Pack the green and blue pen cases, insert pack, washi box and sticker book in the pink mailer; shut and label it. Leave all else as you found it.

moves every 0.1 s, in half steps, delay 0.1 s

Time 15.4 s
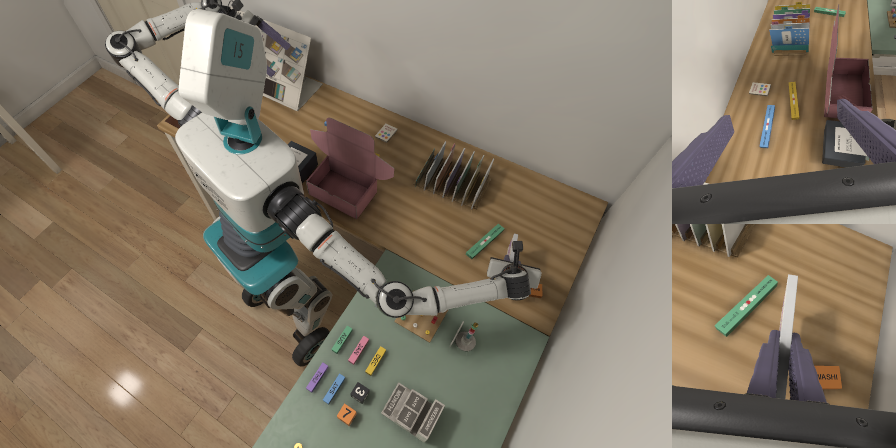C558 R610813401526574562595493469012e517763351 L438753563573564476468500405128e326715539

R461462497503464489500
R459464496503464489500
R459466496501464489500
R461468497501464489500
R461466497503464491500
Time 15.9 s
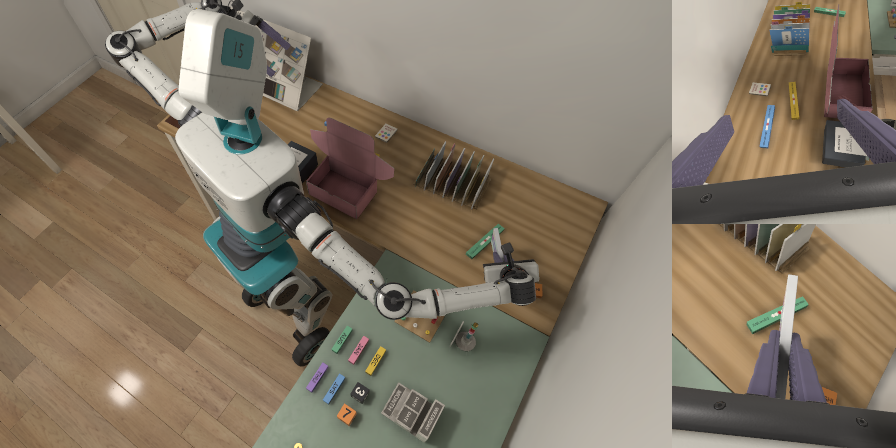C558 R599803400510571569598483503012e517759349 L438753563573564476468500405128e326715539

R461466497503464491500
R462468499503464489500
R461470502503464489500
R461472502503464491500
R461470502503464491500
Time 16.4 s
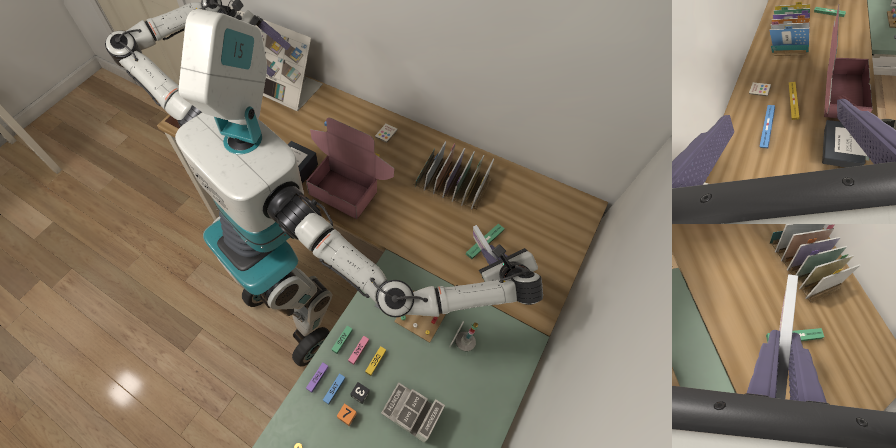C558 R588794399493569572589472535012e518756350 L438753563573564476468500405128e326715539

R461472504503464491500
R462474506505464490500
R461474508506464492500e509490508
R461476510506464492500e508484506
R462476514506464492500e507488508 L498500501
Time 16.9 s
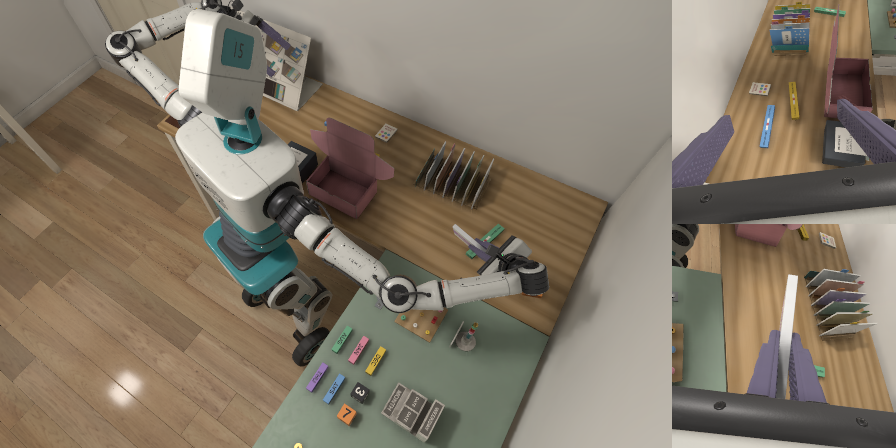C558 R578787401474568569569463562012e521755353 L438753563573564476468500405128e326715539

R462480520508464493500e510492512
R463488530509464495500e511492513
R465496542511466496500e515488514
R471510561513470502500e520504529
R475526579516474505500e523522541
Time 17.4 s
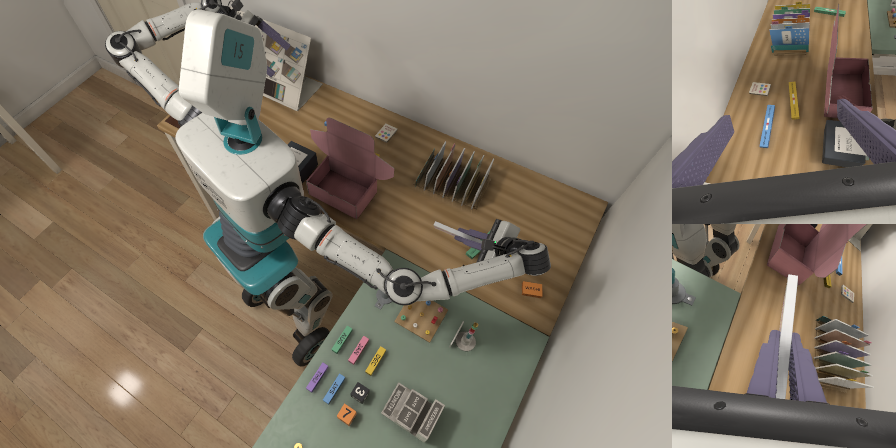C558 R567783408456565562542454578012e524751356 L438753563573564476468500405128e326715539

R469536589515482508500e513526529
R459534590511490507500
R448530588507496502500
R438526584506500500500
R430522578504504501500
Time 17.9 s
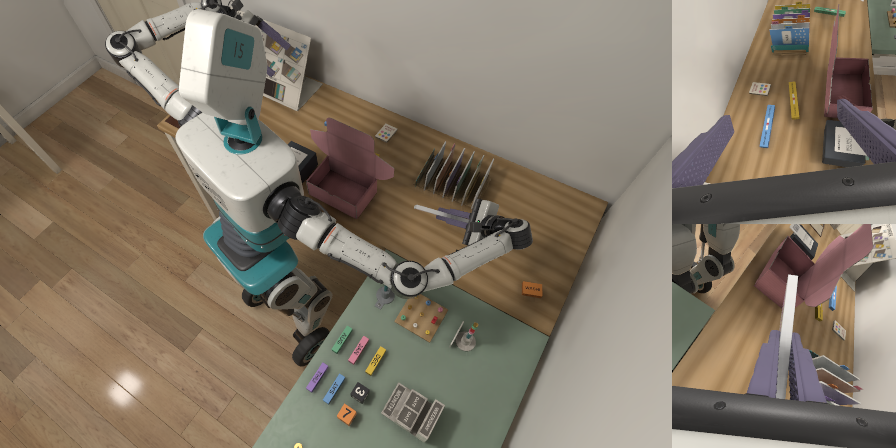C558 R557791432443556561532447578012e526757361 L438753563573564476468500405128e326715539

R427522575502506499500
R425518574501508497500 L500500500
R422516573501510497500
R421516569499510496500
R420514567499510496500
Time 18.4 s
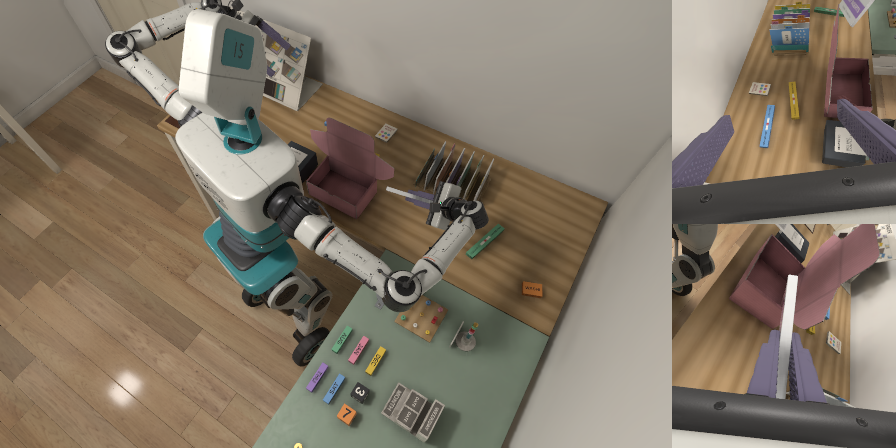C558 R536797453447555565535445576012e521756354 L438753563573564476468500405128e326715539

R418514567499512496500
R418514566497512497500
R417512564496512495500
R415512564498512494500
R413510563498514494500e514524531
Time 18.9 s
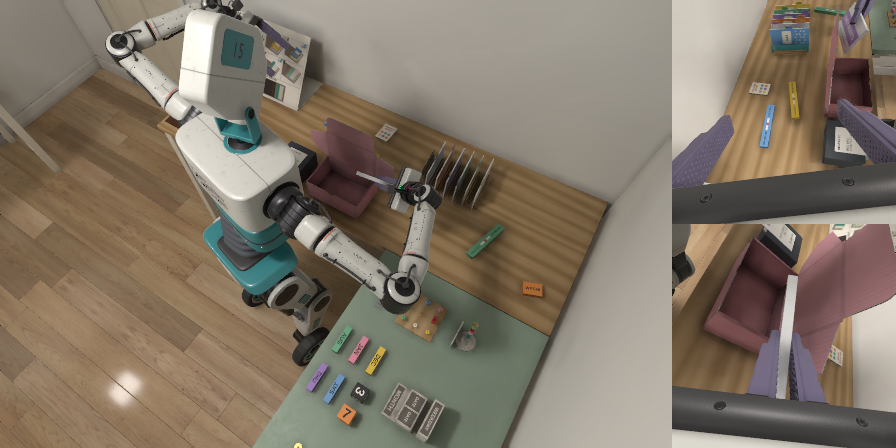C558 R513802471456559567540446574012e521758354 L438753563573564476468500405128e326715539

R415510562496514495500e519532542
R417508562496512495500
R420506559499512496500
R435504546499510496500
R455502531499508498500
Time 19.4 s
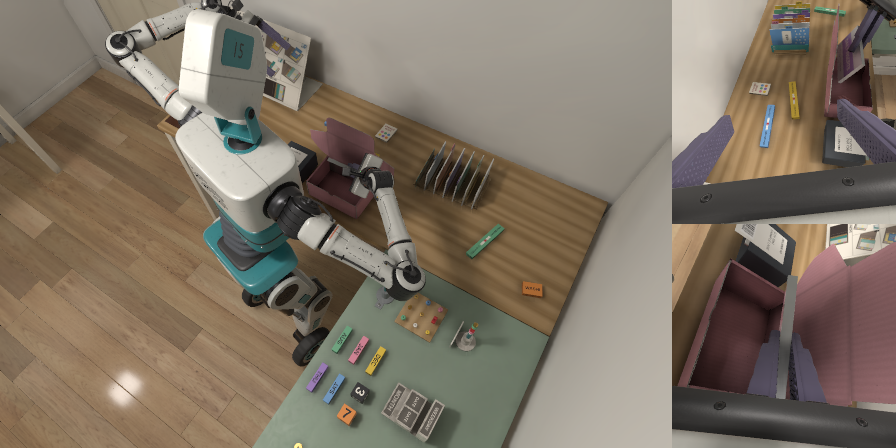C558 R490805488467564570545446571012e526769368 L438753563573564476468500405128e326715539

R479500515
R493500504
hold
hold
R503516501
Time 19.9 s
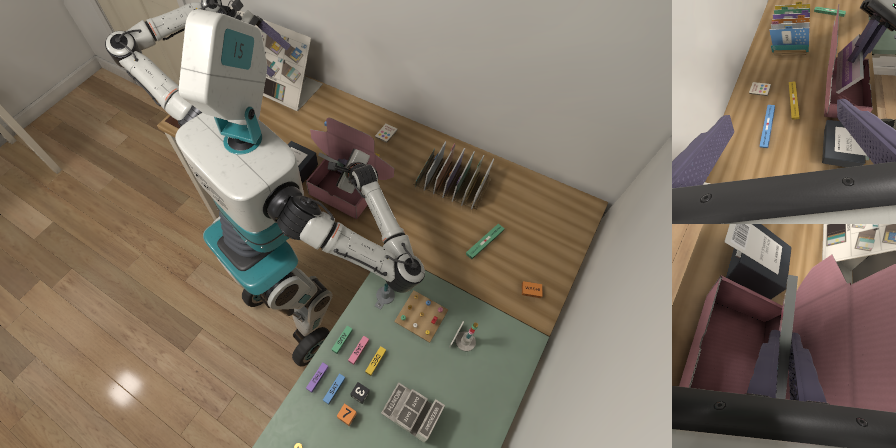C558 R483806493470564571548446569012e527774374 L438753563573564476468500405128e326715539

R503538501
R503560503
R506574506
R507572508
R507562508
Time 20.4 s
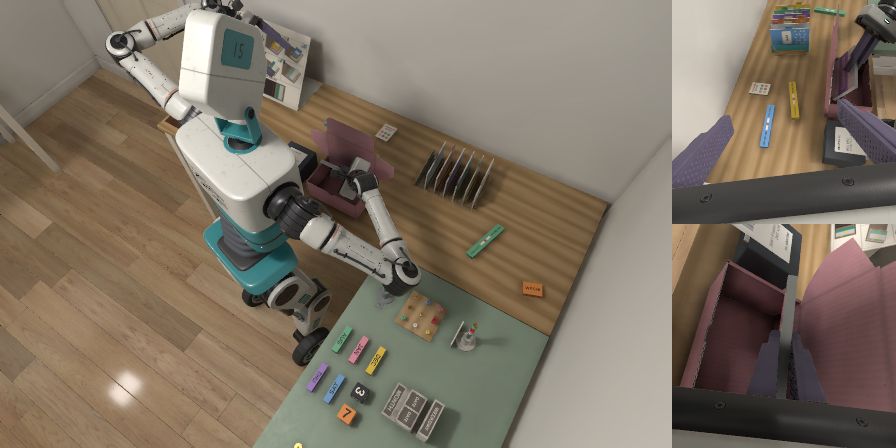C558 R484818494470564571547446569012e524779373 L438753563573564476468500405128e326715539

R509546510
R509536510
R506526506
R503518503500500500538
R501510502
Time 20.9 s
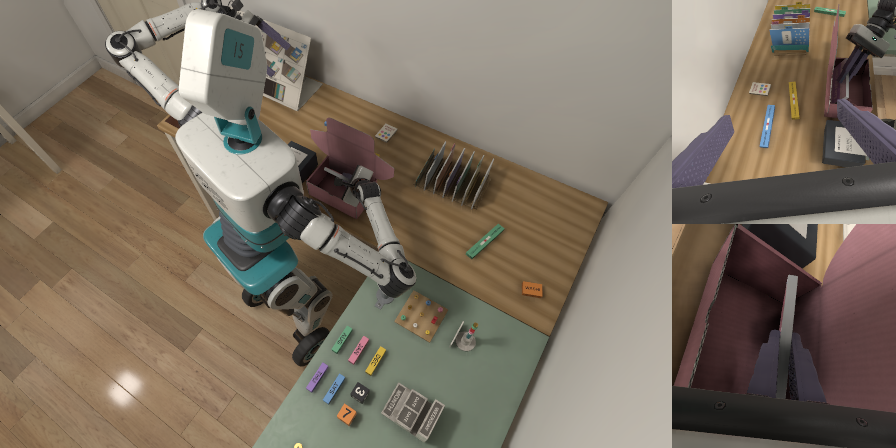C558 R486831496470564571547446569012e522783375 L438753563573564476468500405128e326715539

hold
hold
hold
hold
R500500500497500499500
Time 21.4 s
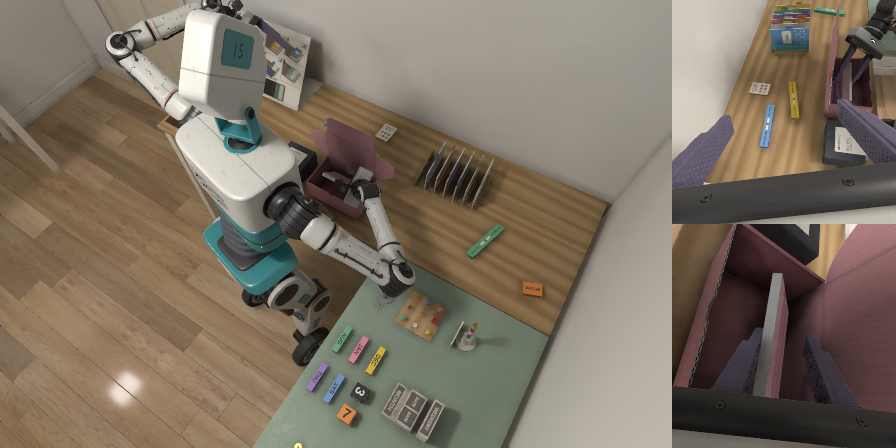C558 R486832496470564571547446569050e521784375 L438753563573564476468500405128e326715539

R497506497489502499500
R494510494479506500500
R493514490473508500500
R494516487469508501500
R491518486467508502500
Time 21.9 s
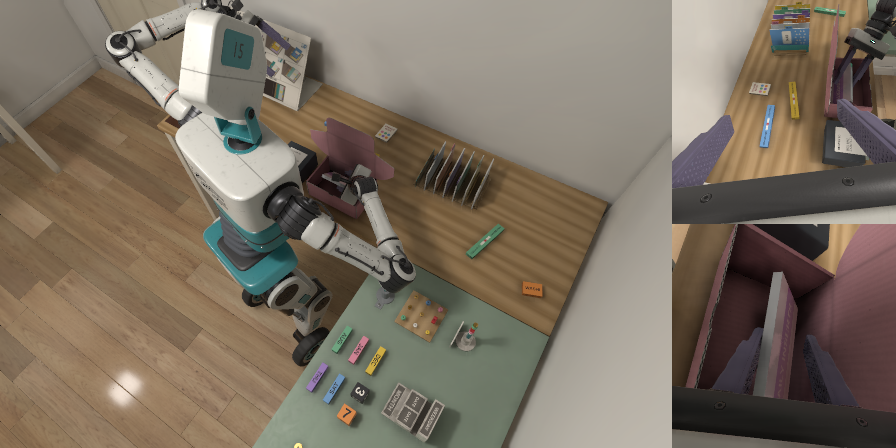C558 R485834495473573562550455574050e522785380 L438753563573564476468500405128e326715539

R489520487468506506500
R489524485471502509500
R488526483474502510500
R491526484477502507500
R493520490483500505500
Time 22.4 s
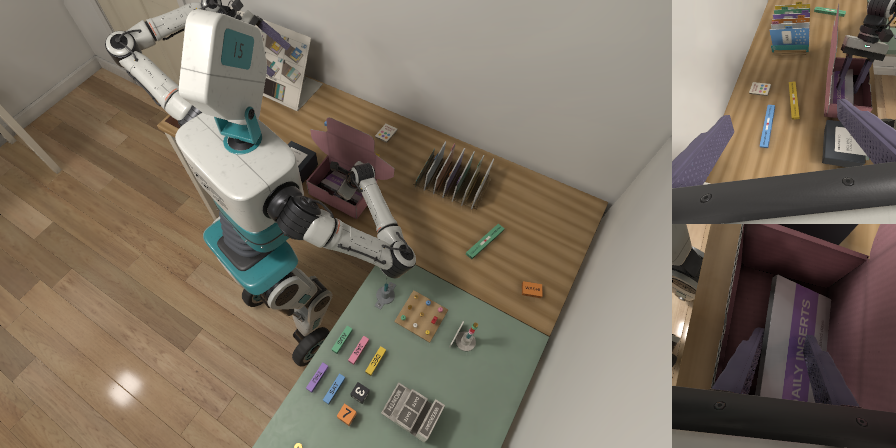C558 R482840491470587540555481581050e523787391 L438753563573564476468500405128e326715539

R496512495
hold
hold
R499480498498500501500
R499454496
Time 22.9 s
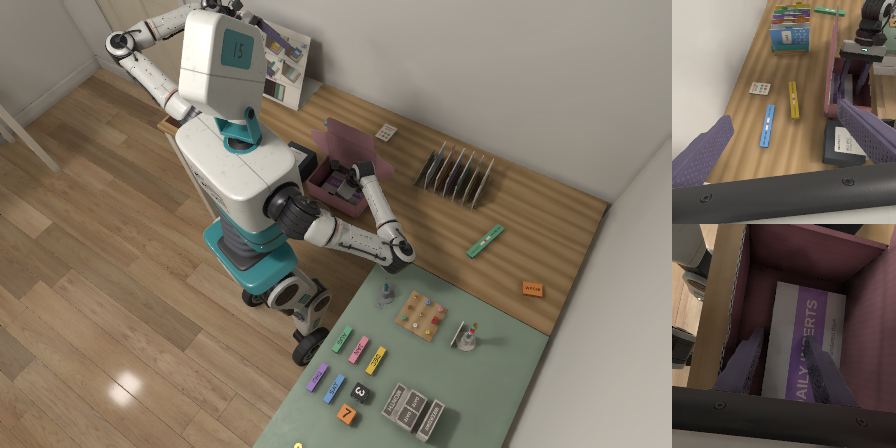C558 R482843489468588534556489582050e523788394 L438753563573564476468500405128e326715539

R497432499
R499418496
R510412486503502501500
R524414476506506505503
R546424465509508508500
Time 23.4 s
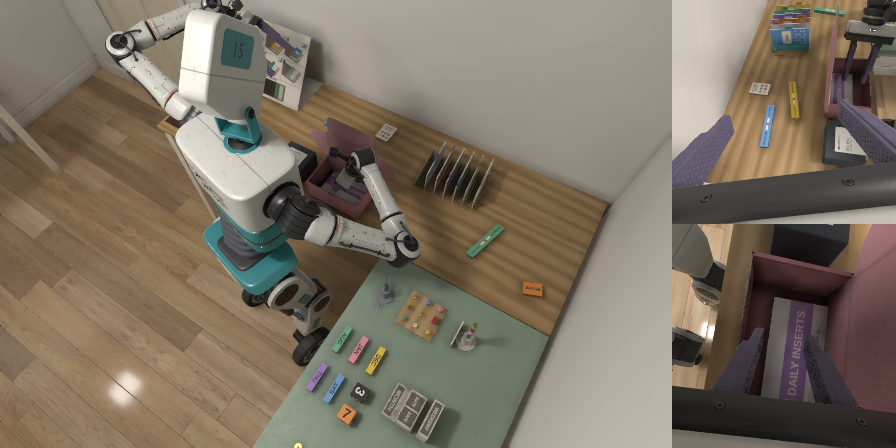C558 R482824487468588534557489582050e528781395 L438753563573564476468500405128e326715539

R563434455510512512500
R574440454512514513500
R580446454514516512500
R587452456514520512500
R592460461514522512503
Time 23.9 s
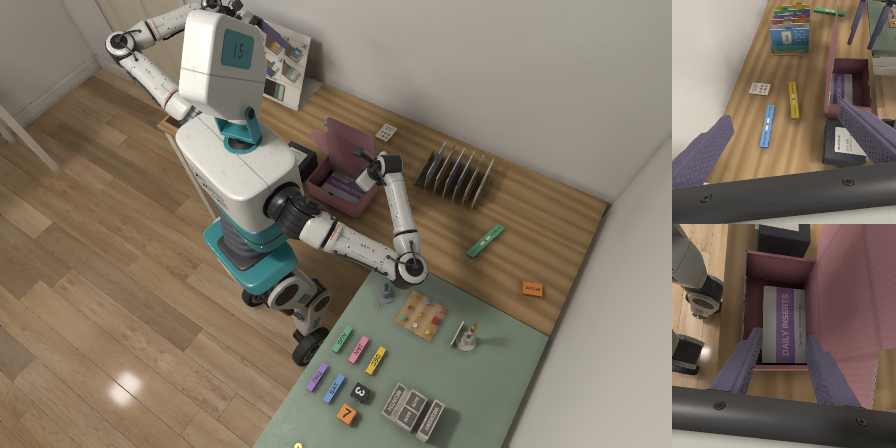C558 R500806476465581548567486573053e528768370 L438753563573564476468500405128e326715539

R597476469514526512500
R598492480514530512500
R594516493512534511500
R588538508509536510500
R578562522508536506500
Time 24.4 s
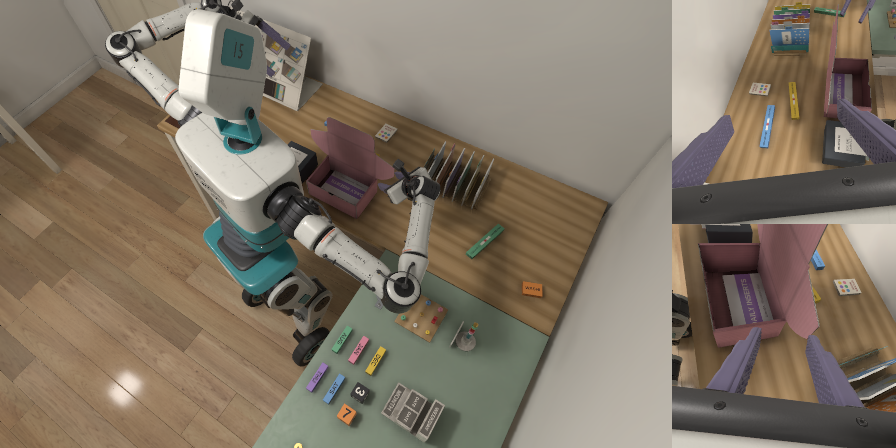C558 R526801469472569566585487550056e521756353 L438753563573564476468500405128e326715539

R567578533506536505500e505528515
R558588538503534503500e508540527
R556588537501534502500e505550530
R555584527501536504500
R559574513503538503500
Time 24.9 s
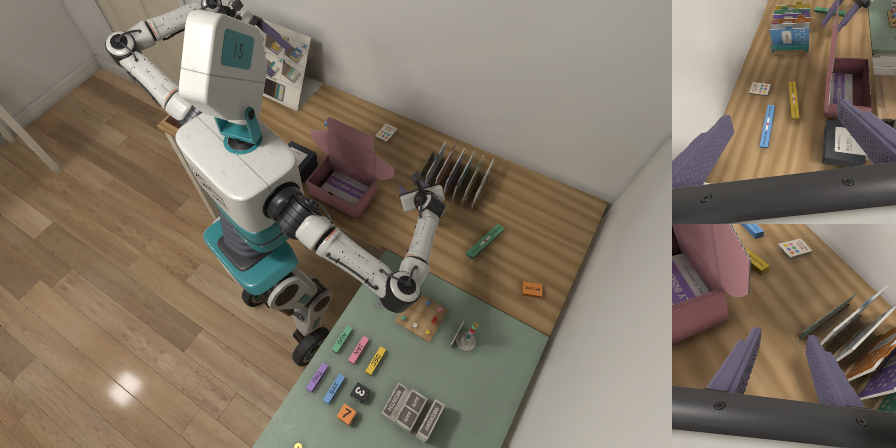C558 R545822477492565576598490519056e522765358 L438753563573564476468500405128e326715539

R561560495503538501500
R564548482501538502500
R566534469501538504500
R568524456501538504500
R571514444501538502500
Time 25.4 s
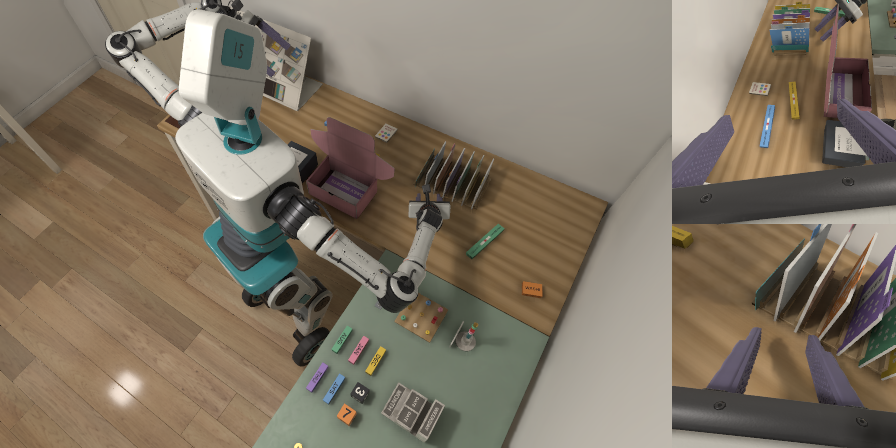C558 R562837475517564575598494483056e520771359 L438753563573564476468500405128e326715539

R570506436501538502500
R572500427501538504500
R572492421503538503500
R572486415503538503500
R571482411501536504500
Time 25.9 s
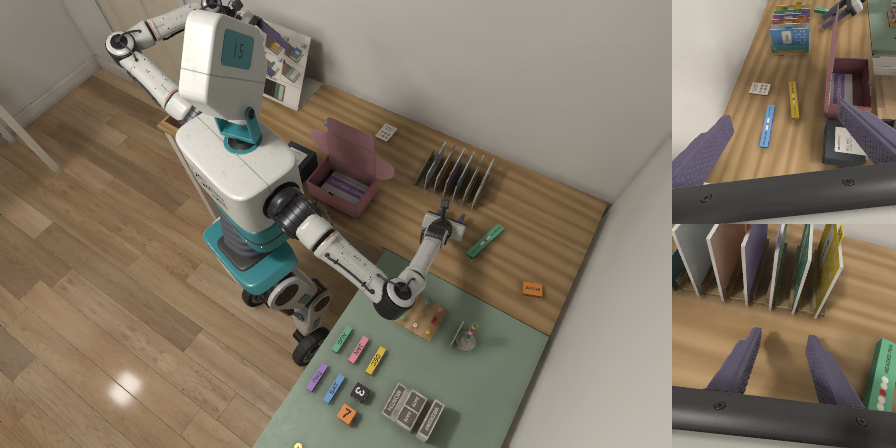C558 R582838456541563566586497450056e517767353 L438753563573564476468500405128e326715539

R568478410501534502500
R561478414501532502500
R546482433501526502500
R532488454501518502500
R516494478
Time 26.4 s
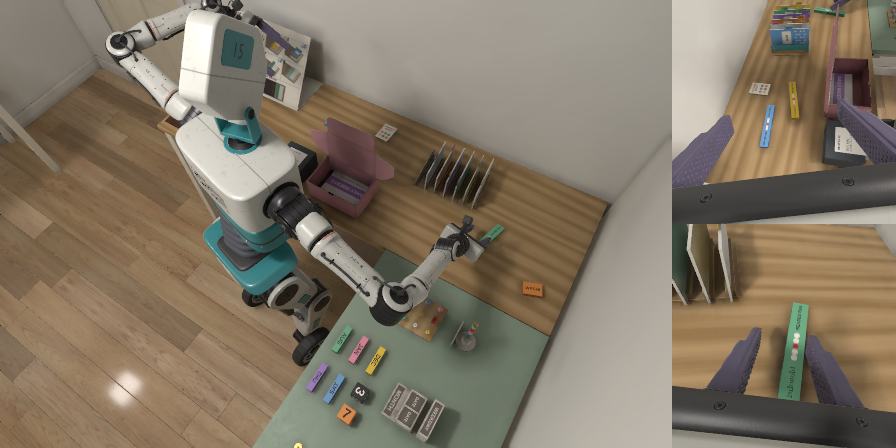C558 R599833433557564552567500426056e515758347 L438753563573564476468500405128e326715539

R506498494
hold
hold
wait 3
R498502501
hold
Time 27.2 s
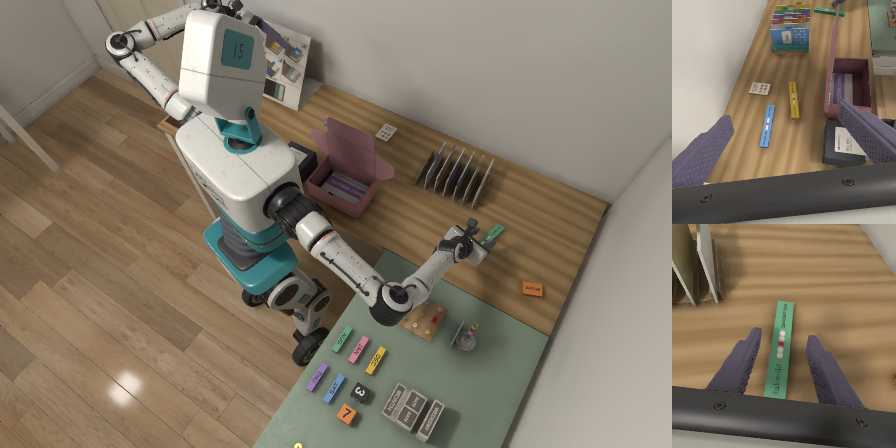C558 R601832430558564550565500424056e515757347 L438753563573564476468500405128e326715539

hold
hold
R511520507
R519538513
R520544517
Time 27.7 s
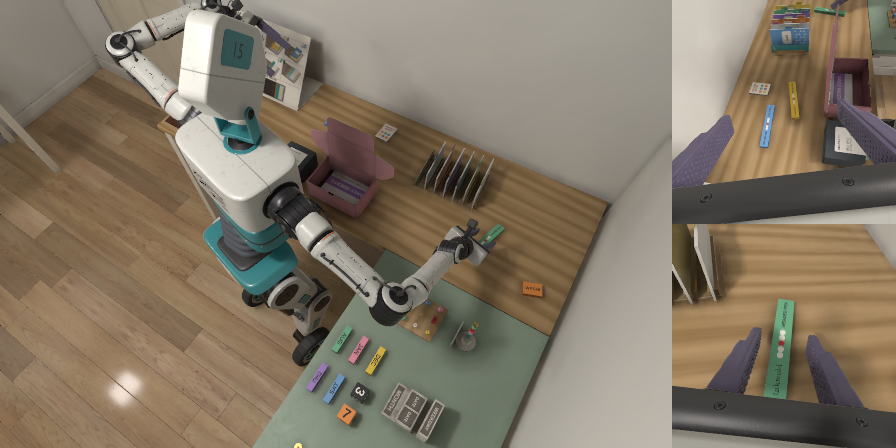C558 R602835432558564550565500424056e515760348 L438753563573564476468500405128e326715539

R519540515e506540525
R514532512e508530525
R511522509e506522519
R506514505e503512510
hold
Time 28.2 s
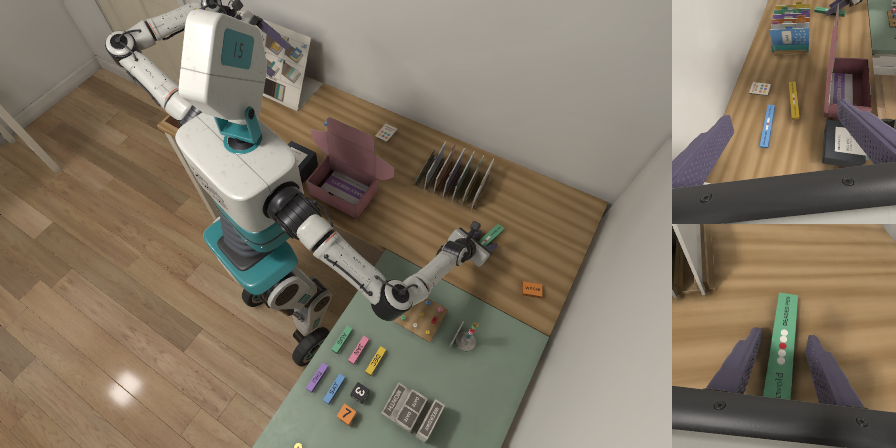C558 R606844435558564550565500424056e517770354 L438753563573564476468500405128e326715539

hold
R499498498498500501460
R500500500500500500460
R500500500500500500460
R500500500500500500460
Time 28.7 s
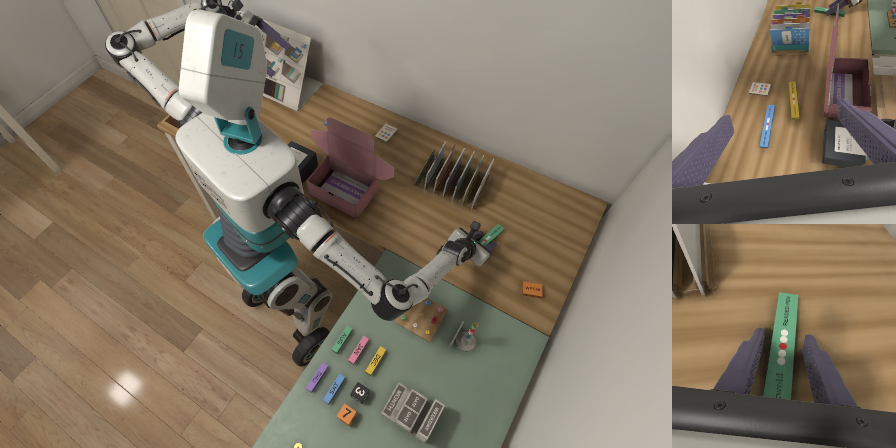C558 R606844435558564550565500424037e517770354 L438753563573564476468500405128e326715539

R500500500500500500473
R500500500
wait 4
R497474499
R492452496500498500500
R485450500496486501500
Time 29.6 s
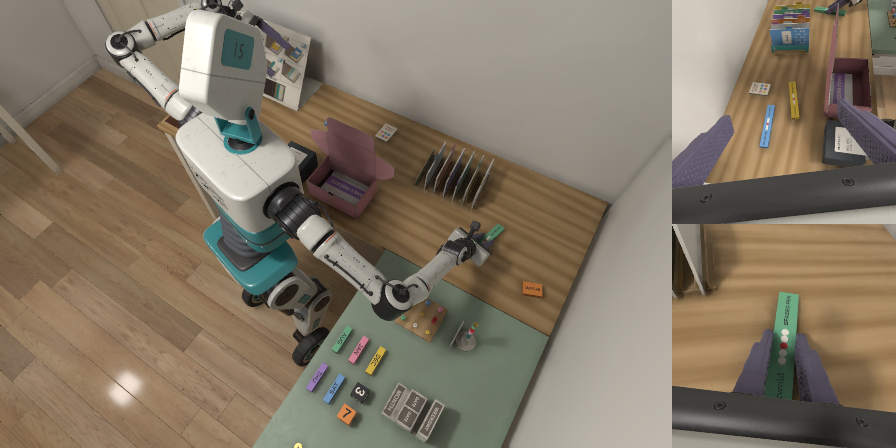C558 R606842435558564550565500424027e517769354 L438753563573564476468500405128e326715539

R479460507492474502500
R478474509492468502500
R476488510490464503500
R474492512493462504500
R471490515493462504500
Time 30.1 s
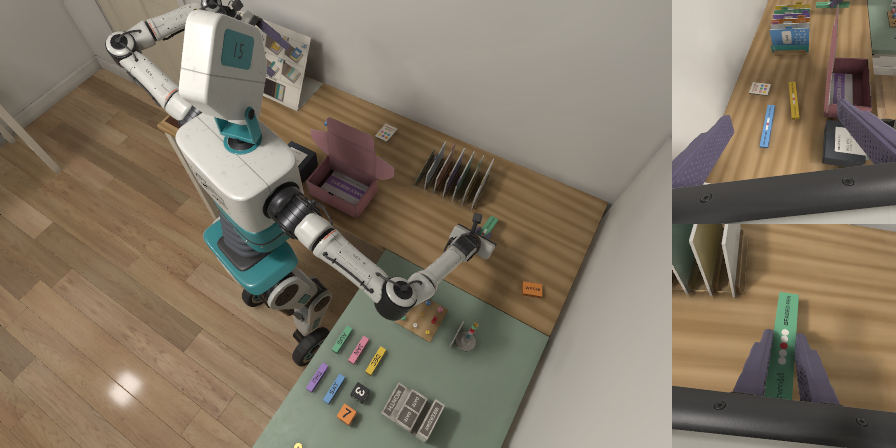C558 R601833436545569557581497441027e518759351 L438753563573564476468500405128e326715539

R467490516492462502500
R465492515494462502500
R462490514495464504500
R459490515495464504500
R453490517494462502500
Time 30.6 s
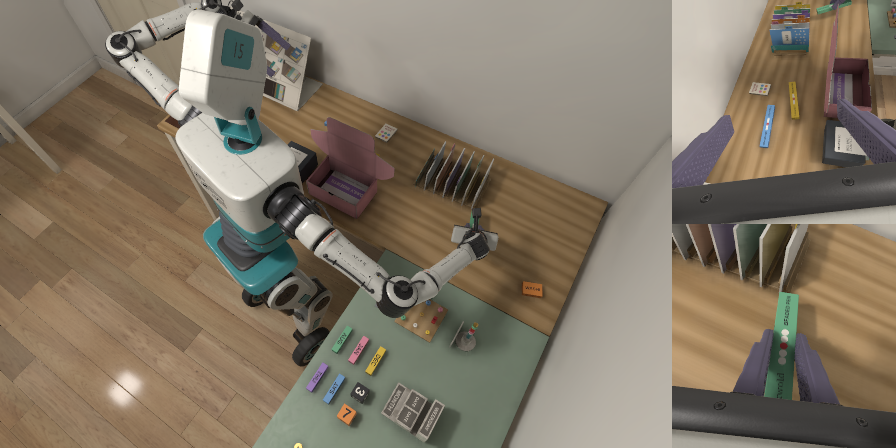C558 R592831440520574565596497473027e519762353 L438753563573564476468500405128e326715539

R447490517497462503500
R439488519499462504500
R431488522501462504500
R420486525503464503500
R408482529506464505500
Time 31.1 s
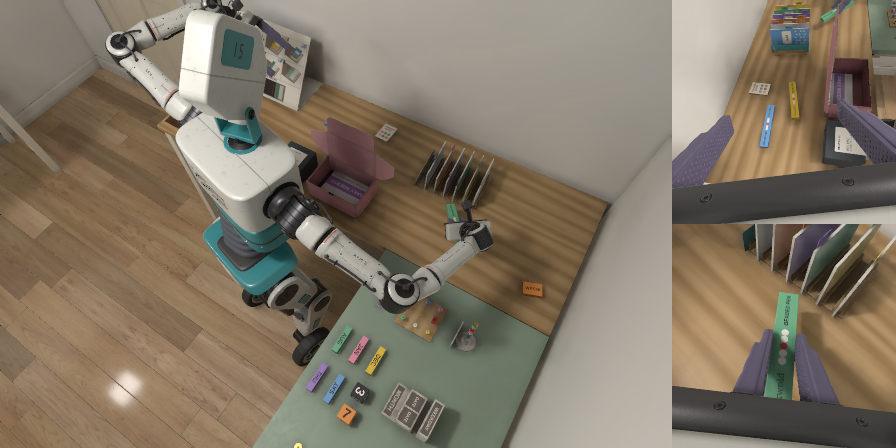C558 R576828445494575566600499509027e521763356 L438753563573564476468500405128e326715539

R398480530508468506500
R393482534511472507500
R391482534513476508500
R391482534515478508500
R392482536514480506500
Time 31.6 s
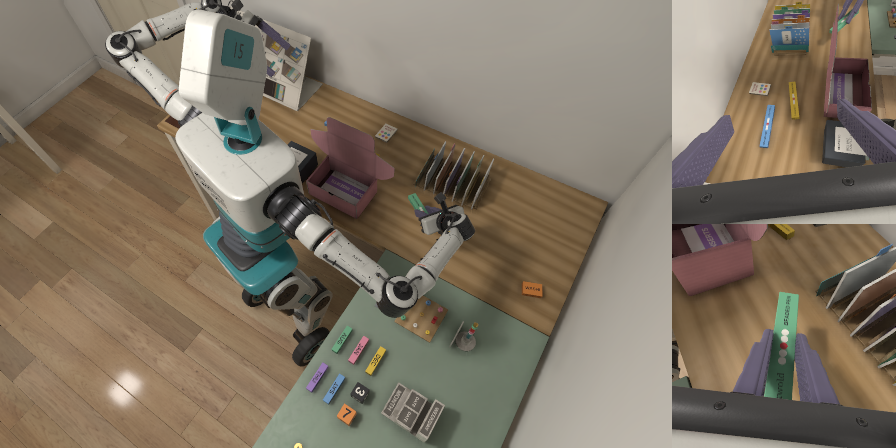C558 R548823454472569567593502537027e519761353 L438753563573564476468500405128e326715539

R392484538513480507500
R395486539510480505500
R396488541509478503500
R396488543507476502500
R397490547504474501500
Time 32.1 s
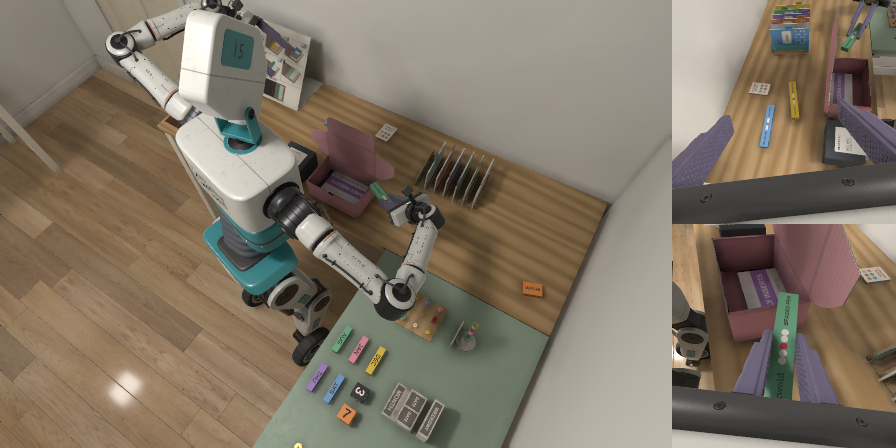C558 R518819464456560567583501555027e518763352 L438753563573564476468500405128e326715539

R400492550502474499500
R403494551499474498500
R407498552496472495500
R416500552494472494500
R436500543494476494500
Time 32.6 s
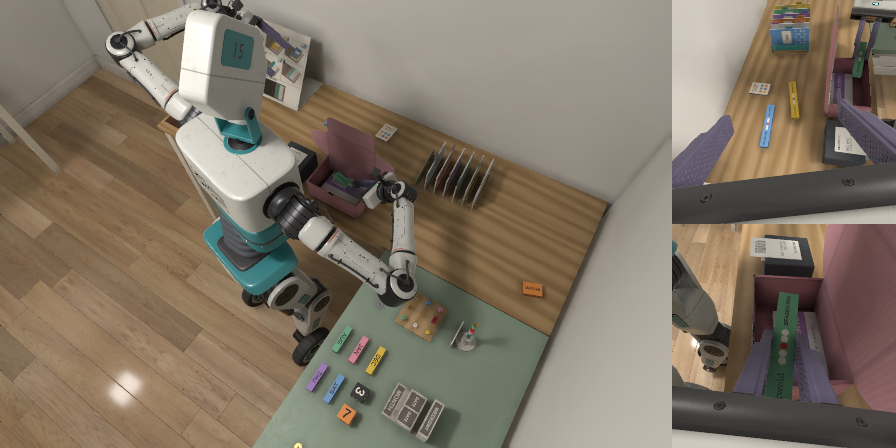C558 R490817478441561553567499575027e521778368 L438753563573564476468500405128e326715539

R459500530496484495500
R479500515
R495500504500498500500
hold
hold
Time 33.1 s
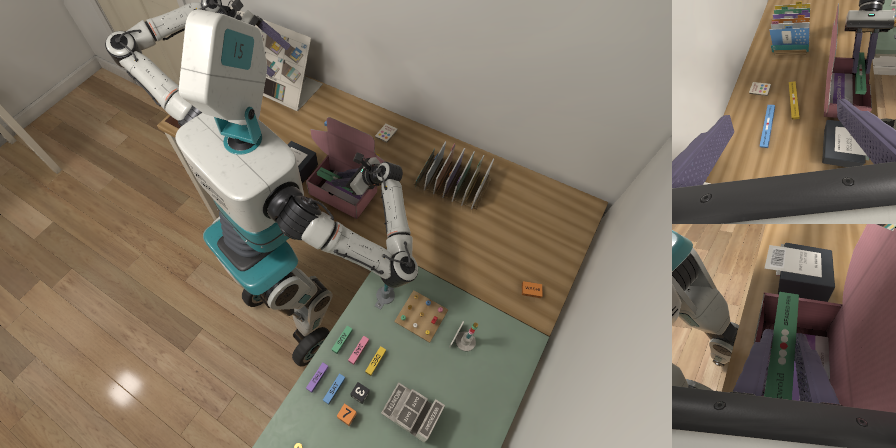C558 R480817485437565543556500583027e524784381 L438753563573564476468500405128e326715539

R501524502
R501550504
R502568508
R504576507
R504570505
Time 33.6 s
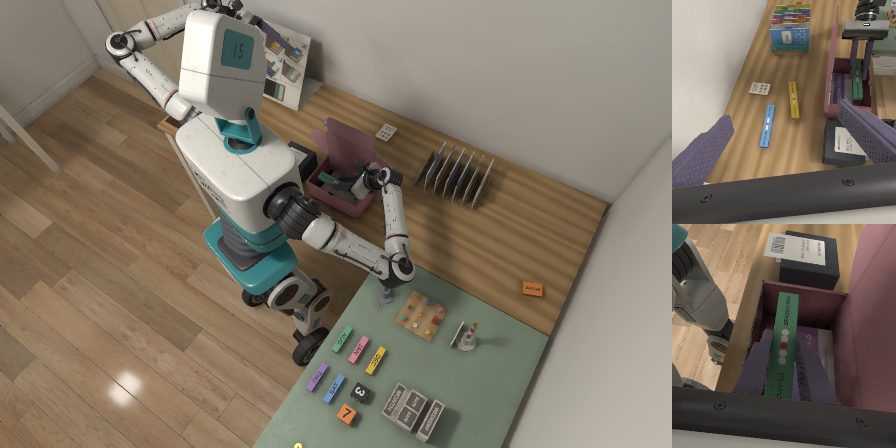C558 R480826486436564543556500583027e522787382 L438753563573564476468500405128e326715539

R503556503
R503538501
R500526500500502500510
R500514500500500500509
hold
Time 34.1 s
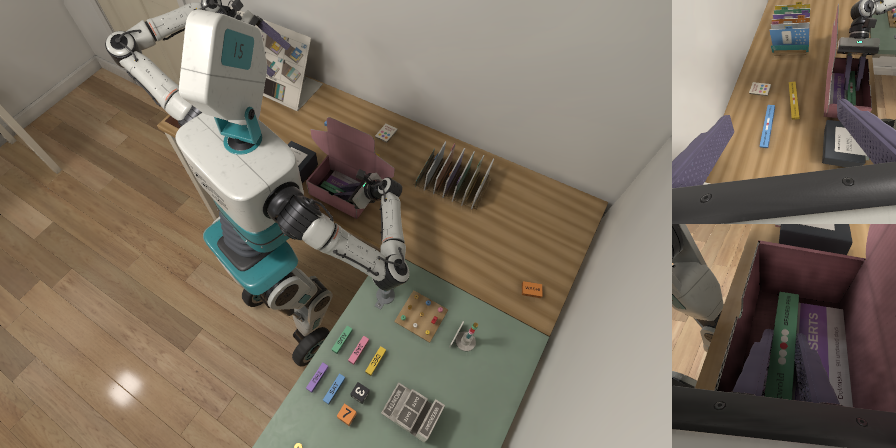C558 R481840487437564543556500583027e518792383 L438753563573564476468500405128e326715539

hold
hold
hold
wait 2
R499478498 L505520503499508498460
R499456498 L512542505499514496460
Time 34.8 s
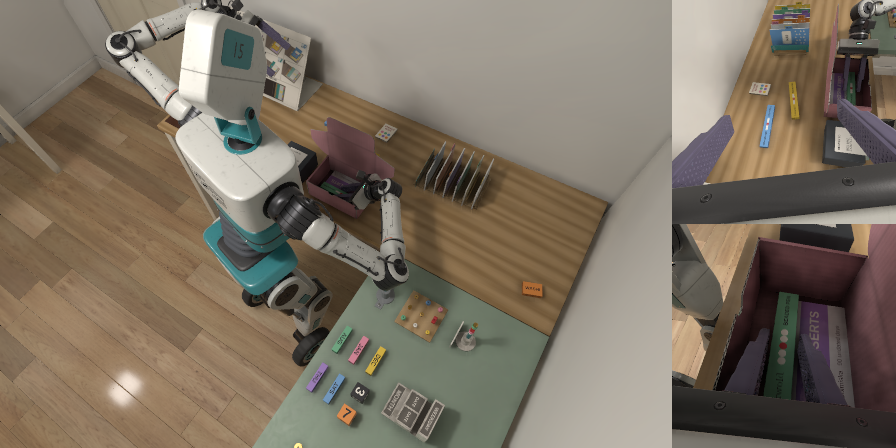C558 R481841487436564543556500583036e518792383 L438753563573564476468500405128e326715539

R499438498 L523570505498514494460
R498424494 L533588504499510496500
R509420482500504500500 L537598503499504498460
R522422470500508500500 L538598501500500500460
R539430458501510502500 L538596501
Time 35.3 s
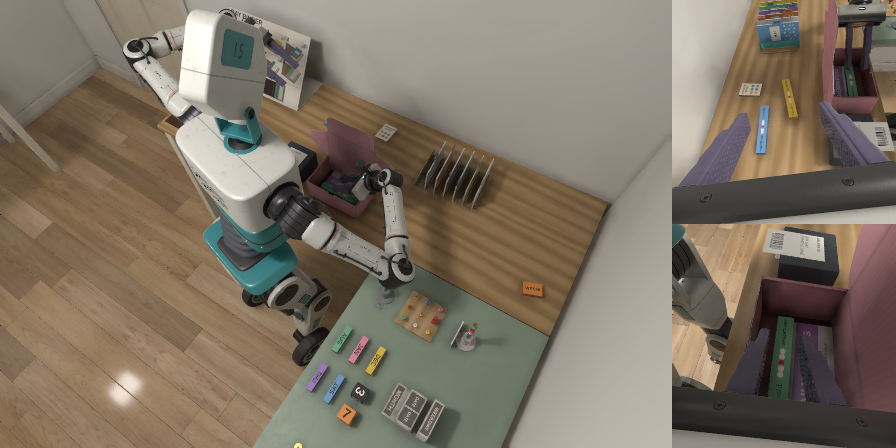C558 R482823485438565544557499582036e522785380 L445773564572561467459500409078e331731549

R554440452501510502500 L541596504
R565446452501510502500 L546596507503500501500
R570446455501510502500e500440448 L550594507503502503500
R576446462501508502500 L555590508504502505500
R581448470500506500500 L557588509504504507500
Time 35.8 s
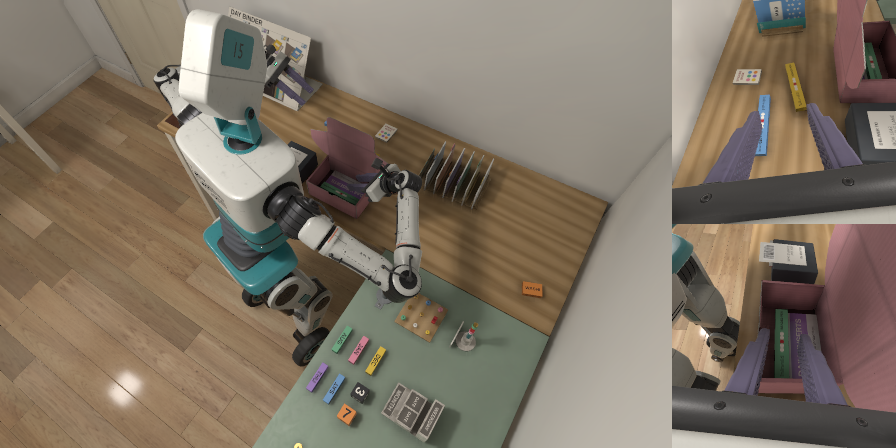C558 R497806472442564551566499575036e524770364 L457799565571562467458500409057e342765554

R586452479 L561586512505506509500
R589454489 L563584514507506510500
R589458497 L566580515507506510500
R591460503 L564572518507508510500
R591464509498504501500 L551556515507506508500
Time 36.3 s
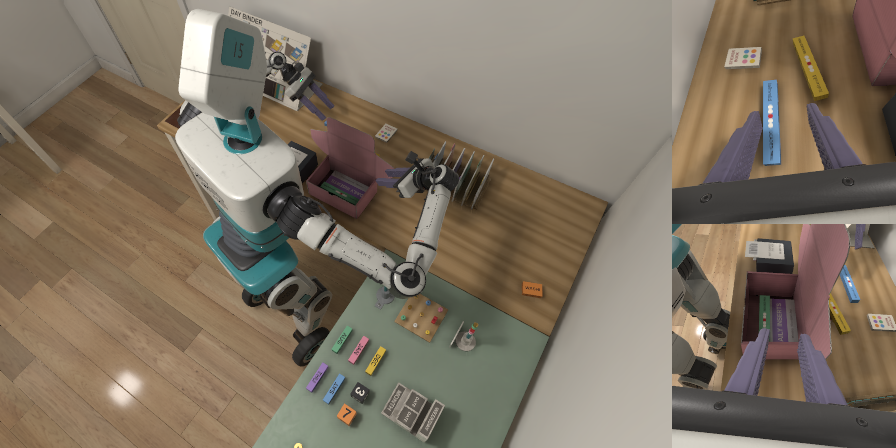C558 R521792467444564552568499574036e527765366 L474823569564569465452500412057e366781556

R586470513498510501500 L533538511504504507500
R567482513499514498500 L514518506
R544492513499516498500
R521498508
R508500504499504498500
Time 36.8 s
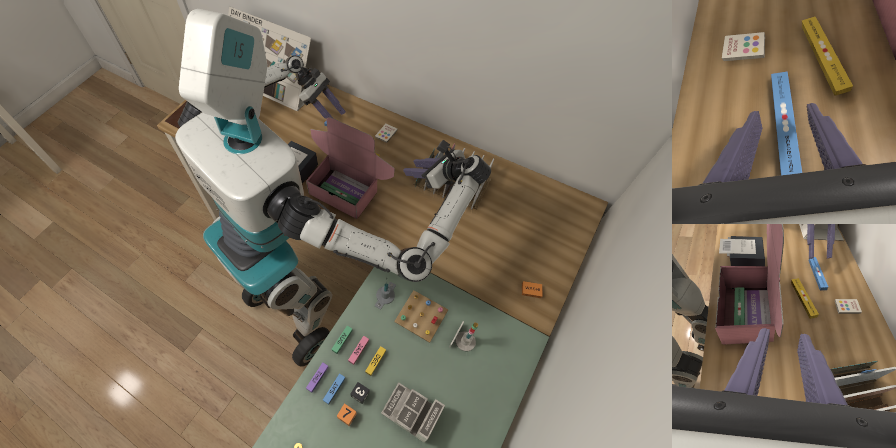C558 R541785470448564557574500567036e531764376 L483832571558573465448500414057e378783557

hold
hold
L509520495
L518540492
L522548489
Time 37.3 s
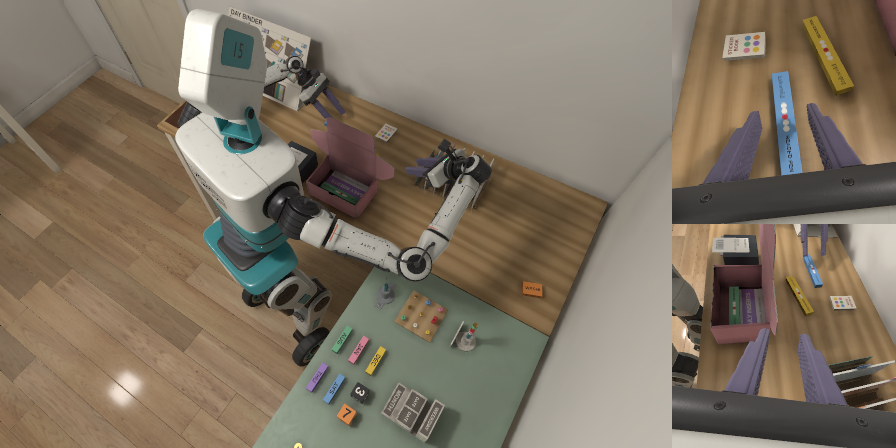C558 R542785471450564557575500566036e531764376 L483834571559573465449500414057e379784556

L520542490
L514534491
L510526493
L505514496
hold
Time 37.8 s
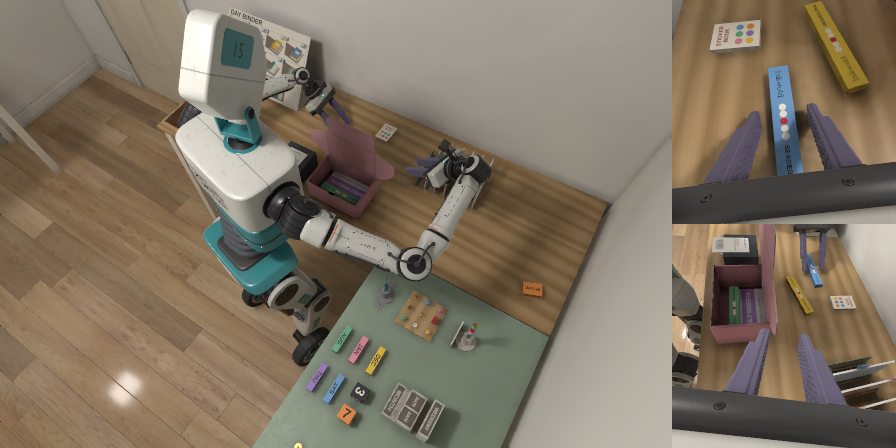C558 R542785471450564557575500566036e531764376 L488844568559573465449500414057e384788554

hold
L500500500500500500460
L500500500500500500460
L500500500500500500460
hold
L500500500500500500460
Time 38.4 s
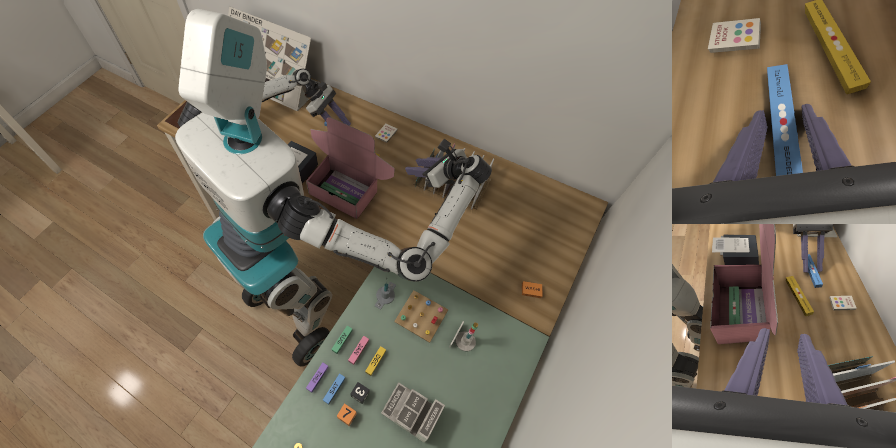C558 R542785471450564557575500566036e531764376 L488845568559573465449500414034e384788553

L500500500500500500473
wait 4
L497476503
L492450502
L482432497
L470422491500502500500
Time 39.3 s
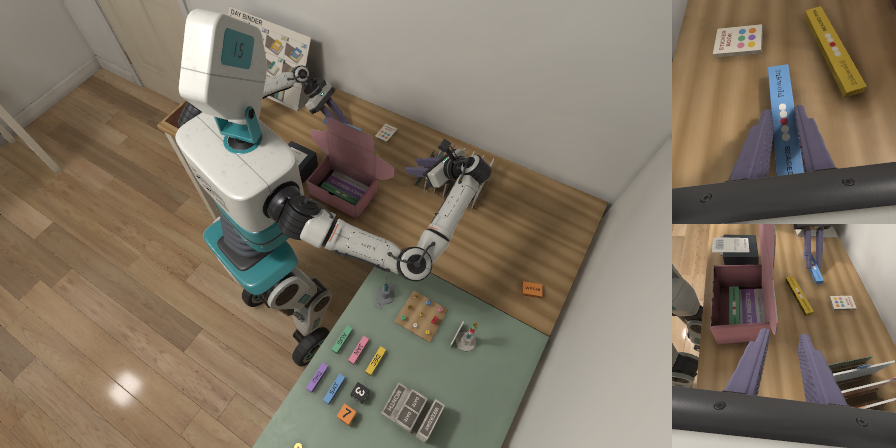C558 R542785471450564557575500566036e531764376 L487840568559573465449500414027e382786555

L457416484
L449414476497504499500
L442414470497506499500
L444416467498506501500
L444416463499508503500
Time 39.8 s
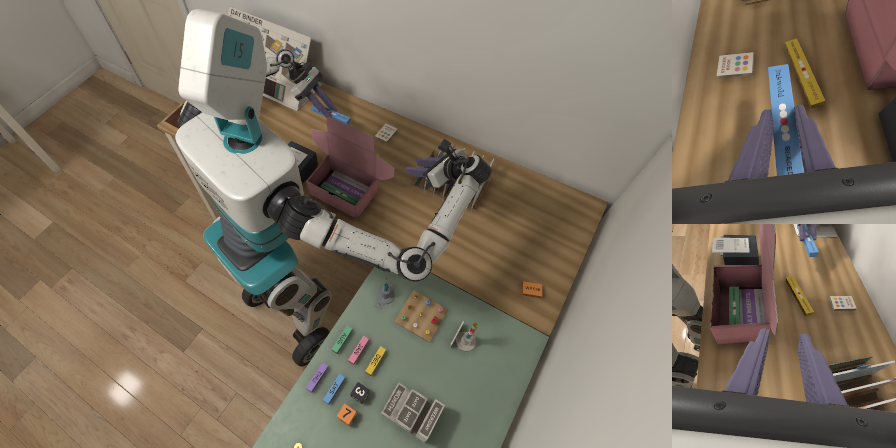C558 R542785471449564557575500566036e531764376 L475817563558573465447501415027e367778558

L447416458498508501500
L449420451500508500500
L449424445500510500500
L454430435498510501500
L462438424499512503500
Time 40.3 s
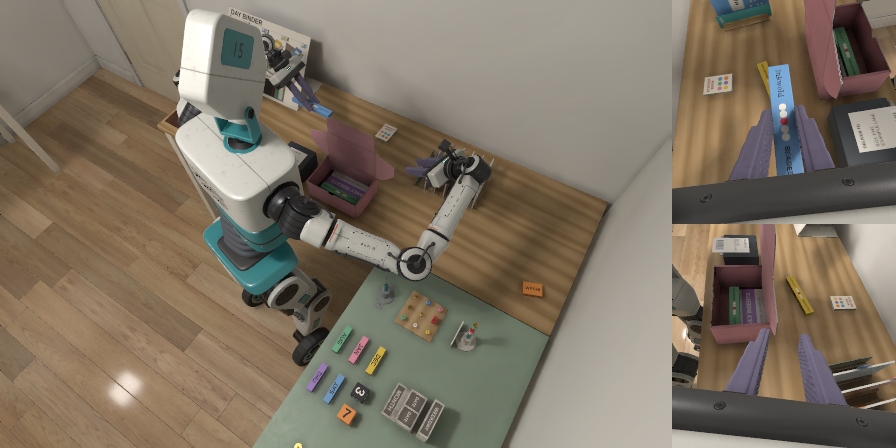C558 R542785471449564557575500566036e531764376 L460794551555574462442501419027e353766559

L472452410501514502500
L483468400501516502500
L497488396501516502500
L509508396501516502500
L521524399501516502500
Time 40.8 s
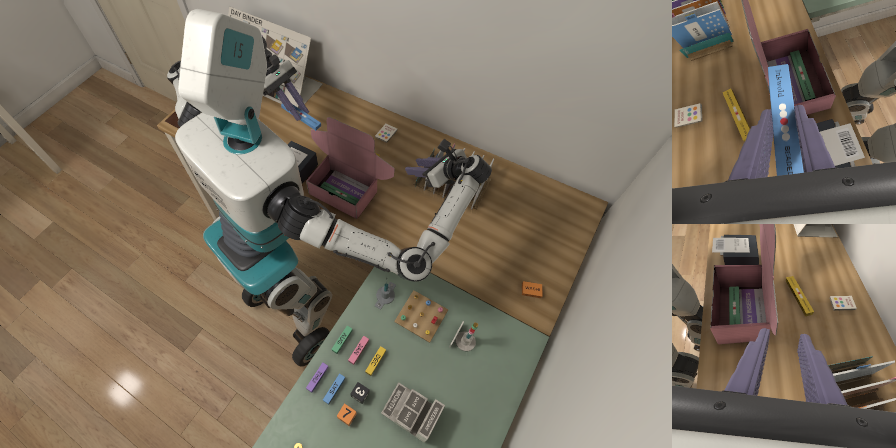C558 R542785471450564557575500566036e531764376 L454784525548576456432501427027e353762560

L529534405501514502500
L532540408503512501500
L535544411503508501500
L538548415
L544552419
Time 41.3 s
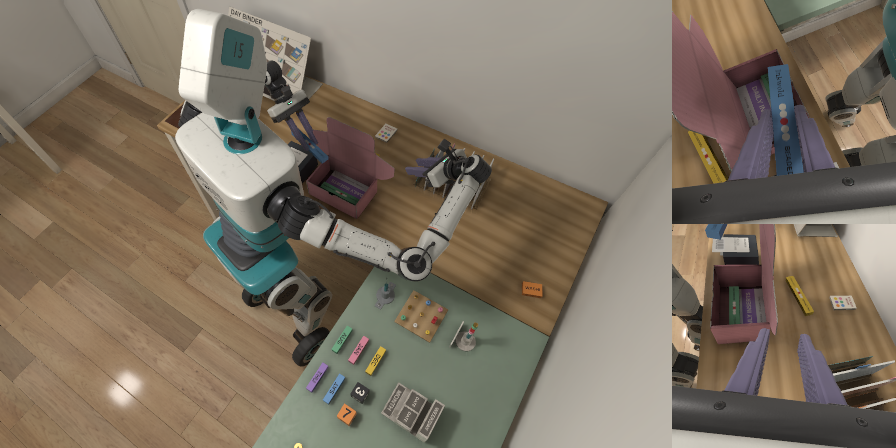C558 R542785471450565557575500566036e531764376 L462793499541578452423501436027e374774561

L552558431497492499500
L558564444497484497500
L558564465496474495500
L557560488494468494500
L545548505494470494500
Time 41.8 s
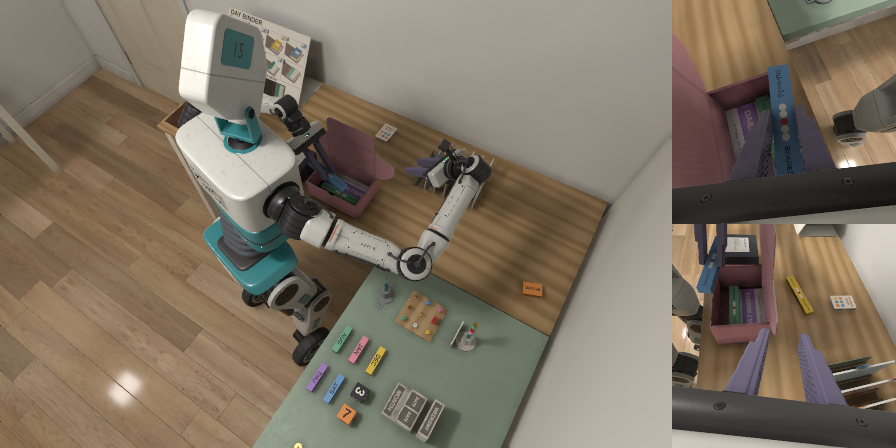C558 R542785471450565557575500566036e531764376 L476810481547576456431501428027e389788553

L530534509496478495500
L516518510497488497500
hold
L501502502500498500500
hold
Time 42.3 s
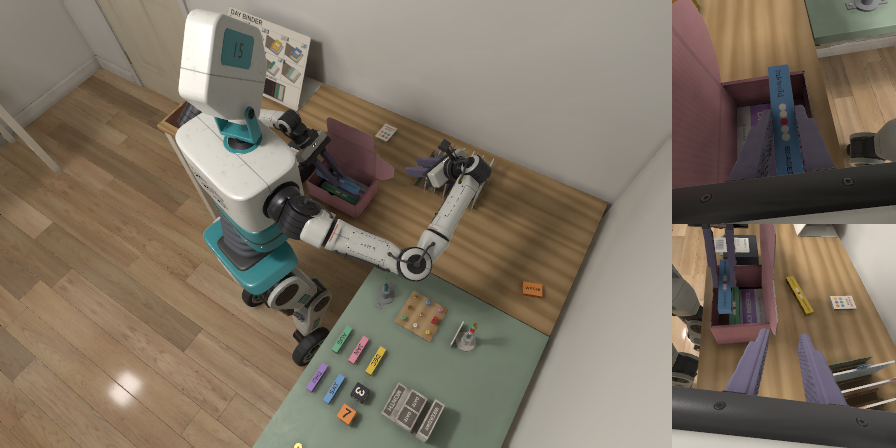C558 R542785471450564557575500566036e531764376 L483817483557573461444500417027e387795548

L498500501
L498502501
L501520504
L504540507
L504556507
